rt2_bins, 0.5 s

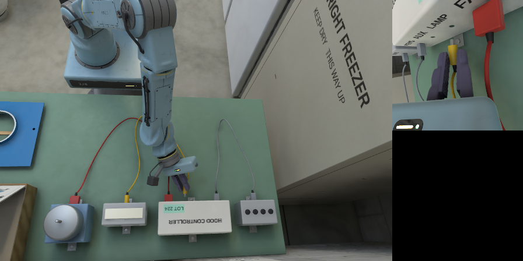R 591 318 848, 72 41 -56, 2 -82 -57, 12. Camera 743 259 1653, -39 12 -91, 3 99 12

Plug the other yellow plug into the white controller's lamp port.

0 134 127 126 130 127 128 255
